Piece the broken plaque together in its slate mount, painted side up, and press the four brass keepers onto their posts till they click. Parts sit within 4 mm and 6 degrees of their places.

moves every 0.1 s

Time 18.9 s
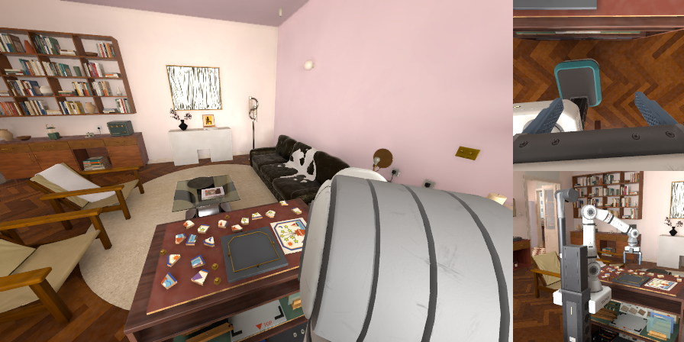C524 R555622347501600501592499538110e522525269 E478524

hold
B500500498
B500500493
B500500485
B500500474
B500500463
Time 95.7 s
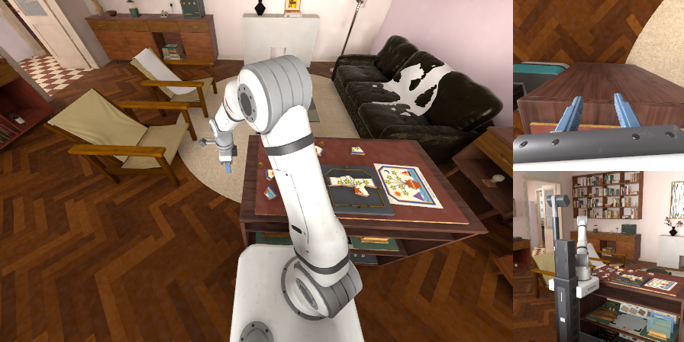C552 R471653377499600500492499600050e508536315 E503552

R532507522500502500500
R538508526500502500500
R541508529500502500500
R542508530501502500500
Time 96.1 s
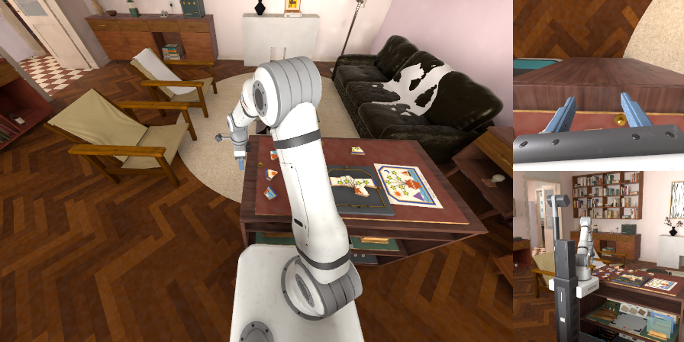C552 R486657387499600500495500600068e515538322 E503552

R542509529501502499500
R541509528501502499500
R541509528500502500500
R541508529500502500500
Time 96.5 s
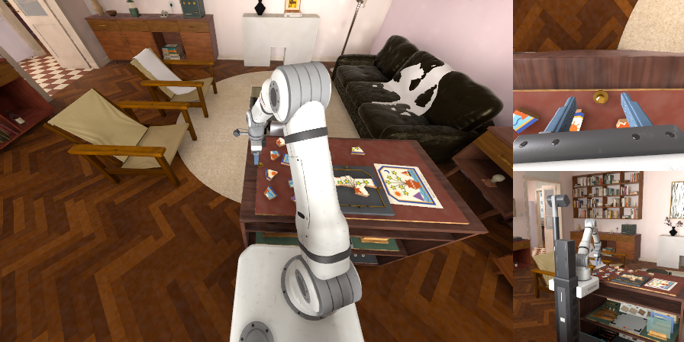C552 R504660399499600501497499600068e522542330 E503552

R541508529500503500500
R539508527
R536508525501502499500
R528506519
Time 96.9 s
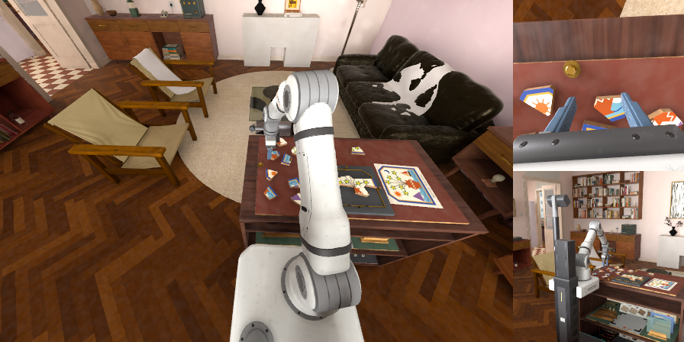C552 R520664411500600501501499600068e530549337 E503552

R518503512
R508501506500501500500
R503500502
hold
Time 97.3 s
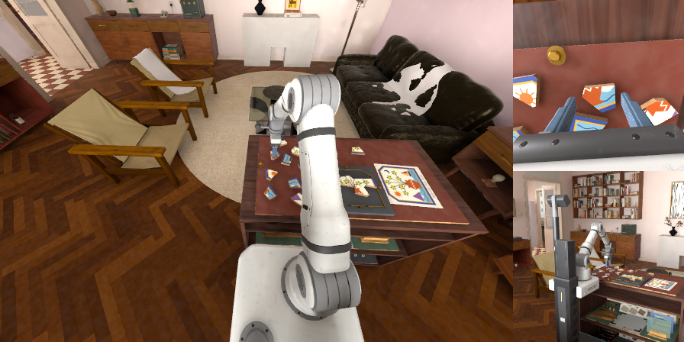C552 R525665414500600501502499600068e533551339 E503552

hold
R499503500
R499507500
R499511500
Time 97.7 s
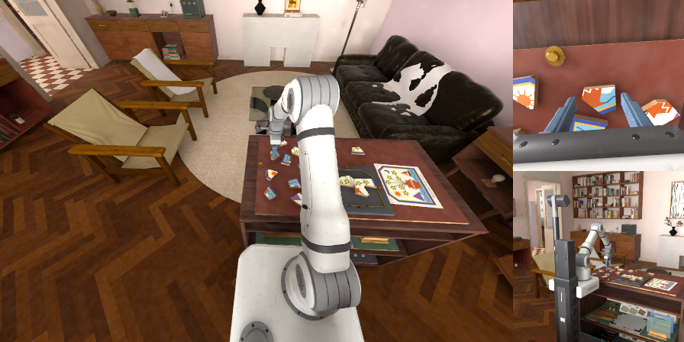C552 R525667414500600501502499600068e532552340 E503552

R500513499
R500513499
R500511500
R500508500
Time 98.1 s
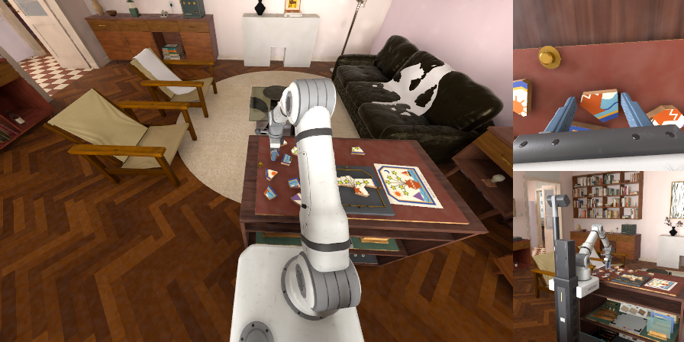C552 R525672414500600501502499600068e532554342 E503552

R500505500
hold
hold
R500499500500499500488
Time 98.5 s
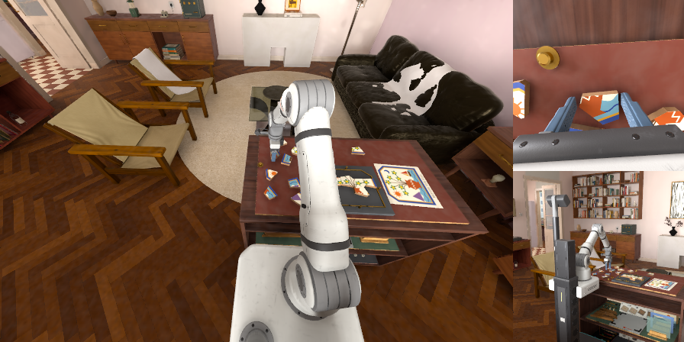C552 R525673414500600501502499600068e532555343 E503552

hold
hold
hold
hold
R500500500501501500496
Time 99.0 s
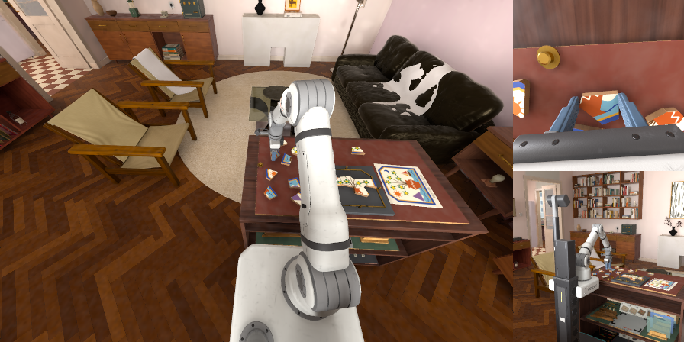C552 R525673414500600501501499600059e532555343 E503552

hold
R500500500500500500500
hold
hold
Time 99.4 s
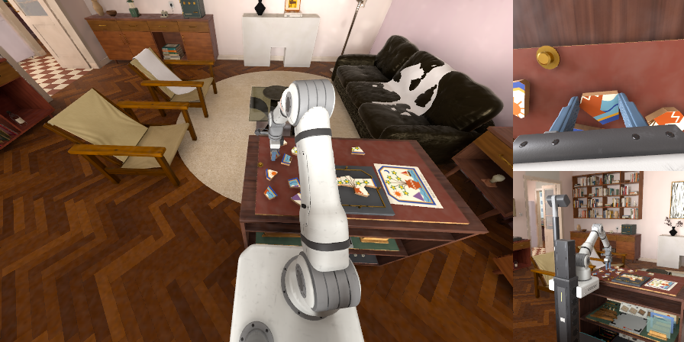C552 R525673414500600501501499600059e532555342 E503552

R500496500
R500491499
R500484499
R501479499
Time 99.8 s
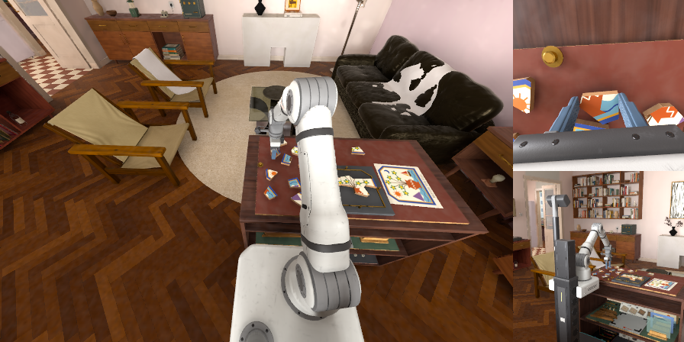C552 R525668414500600501502499600059e532553341 E503552

R506477496500504500500
R513477490500509500500
R524482482500515500500
R534487476500520500500
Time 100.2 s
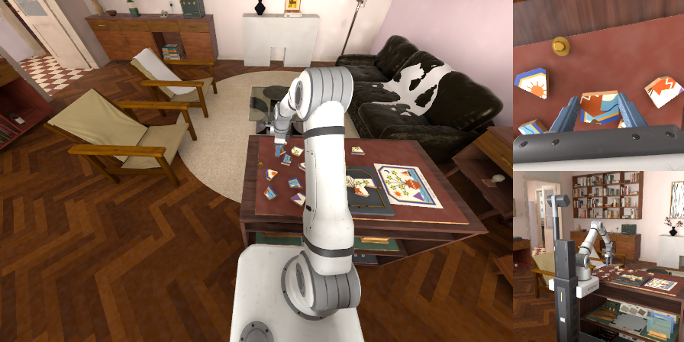C552 R532660409500600502517498598059e535546335 E503552

R540494471500523500500
R542497469500524500500
R543499469499525500500
R544500469499525499500
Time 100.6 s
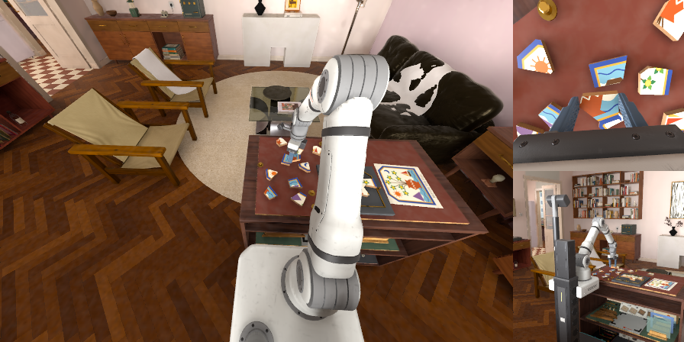C552 R550659396500600502551499586059e544538328 E503552

R544500469500525499500
R543499469500524500500
R543499469500524500500
R543500469500525500500
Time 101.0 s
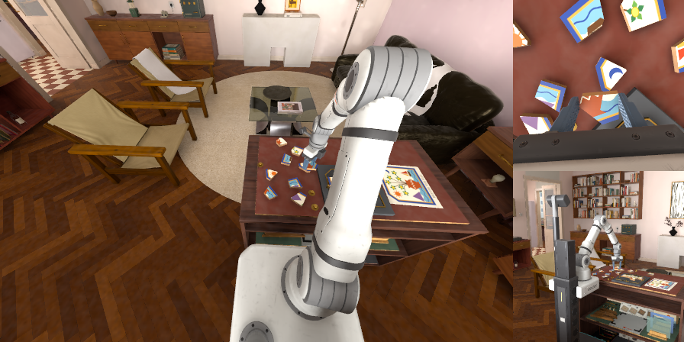C552 R568659383500600502578499563059e552534320 E503552

R542500468499525499500
R543499469499525499500
R543500469499524500500
R543500469500524500500
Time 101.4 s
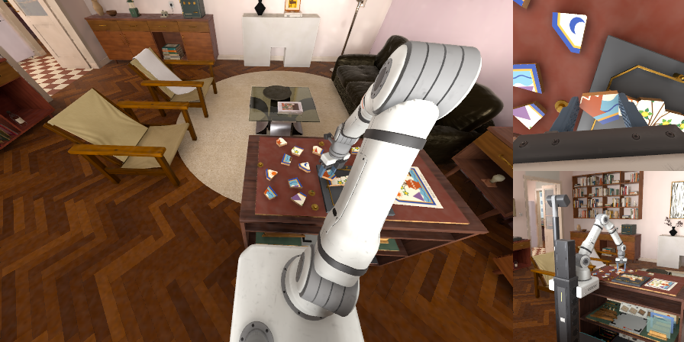C552 R586659370500600501595499531059e561531314 E503552

R543500469500525500500
R542502469500525500500
R543504469500525499500
R543505469499524499500
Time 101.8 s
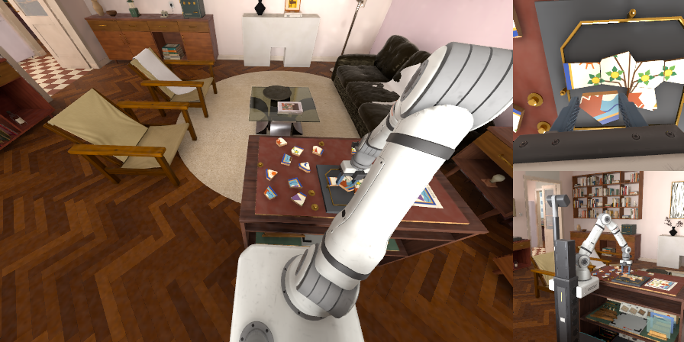C552 R604660357501600501600499495059e570530308 E503552

R541505471499524500500
R537506474500522500500
R528505479500517500500
R518503486500512500500
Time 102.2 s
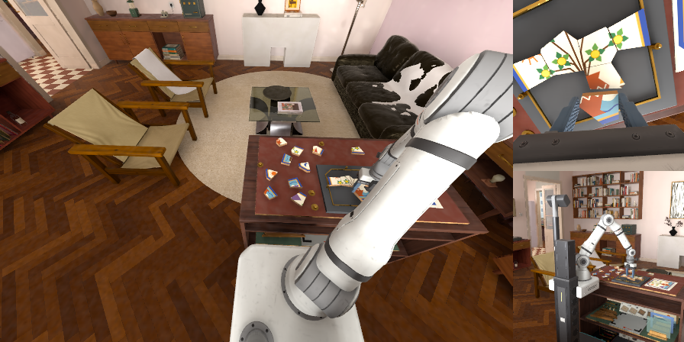C552 R618663347500600501594500467059e578531304 E503552

R509501494499506499500
R503500498
R500499500500500500500
hold
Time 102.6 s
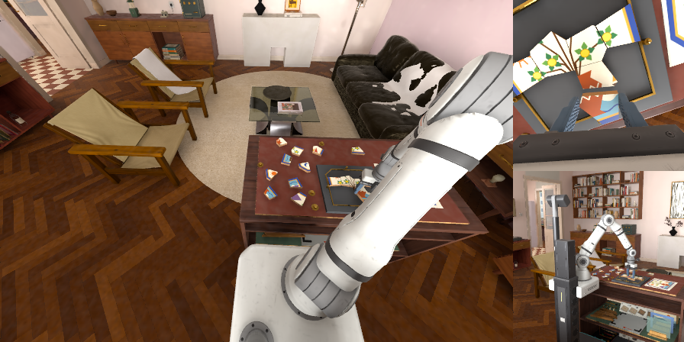C552 R620663345501600501593499464059e579531303 E503552

hold
R499502500
R499505500
R499507500
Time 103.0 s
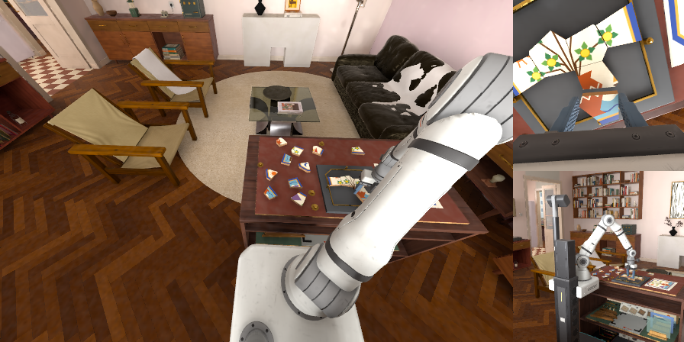C552 R619664345501600501593500464059e580532304 E503552

R500506500
R500506500
R500506500
R500505501
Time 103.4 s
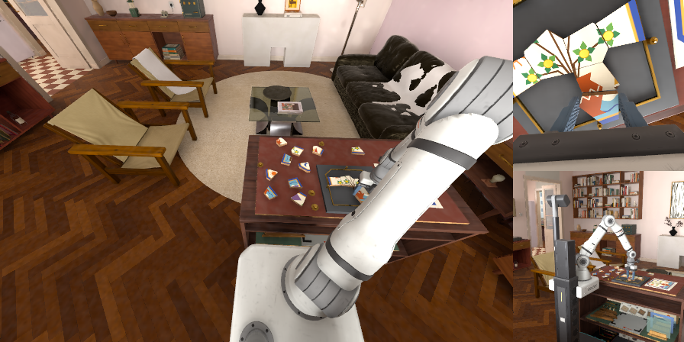C552 R619667346501600501593500464059e581533305 E503552

R500504501
R500504501
R500504500
R500503500
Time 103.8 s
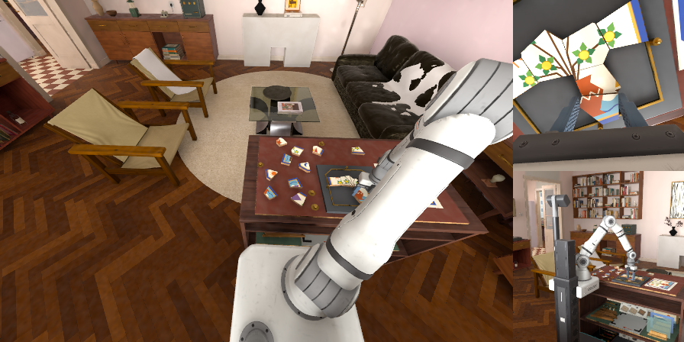C552 R619668346501600501593500464059e582534306 E503552

R500502500
R500501500
R500501500500500500510
R500500499500500500506
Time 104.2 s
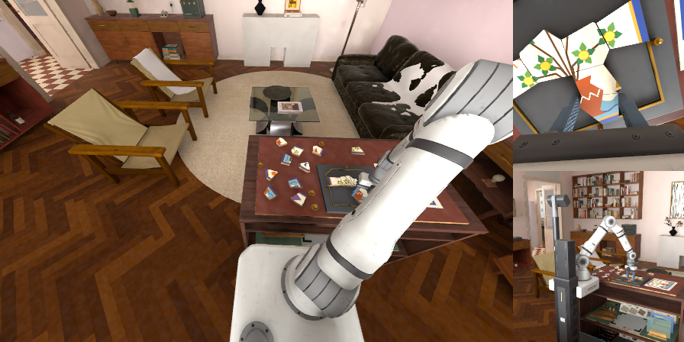C552 R619669346501600501593500464064e582534307 E503552

hold
hold
R500500500
hold
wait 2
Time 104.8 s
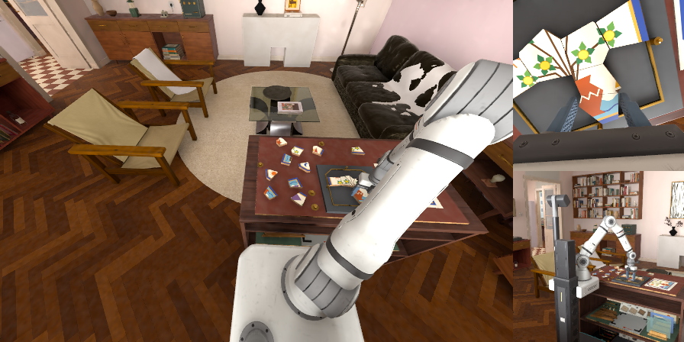C552 R619669346501600501593500464065e582534306 E503552

R500495500
R500490500
R500483500
R500479501500499500500
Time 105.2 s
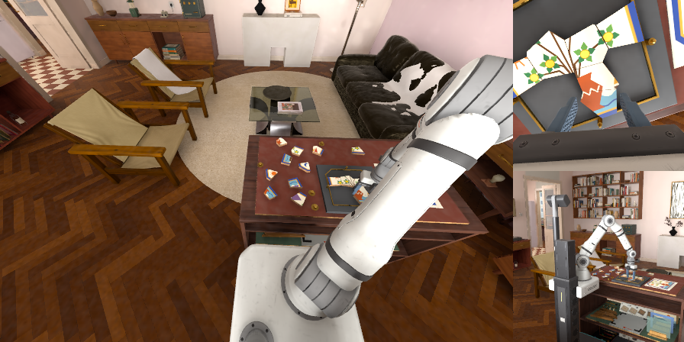C552 R619664346501600501593500464065e580533305 E503552

R502480507500498500500
R505486515500496500510
R509493528500493500500
R512498538500491500500
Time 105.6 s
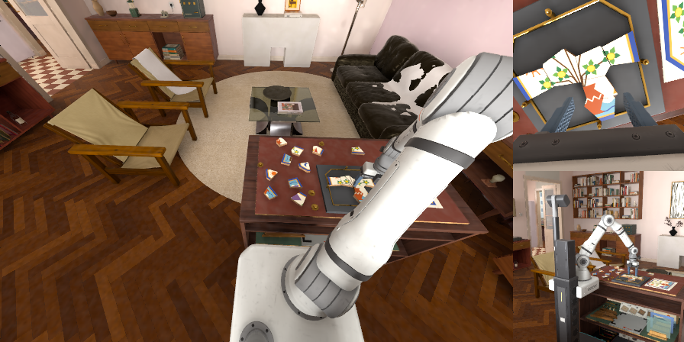C552 R622659354501600501596499471075e579532305 E503552

R514500544500490500500
R515501547500489500500
R515501548500488500500
R515500549500488500500
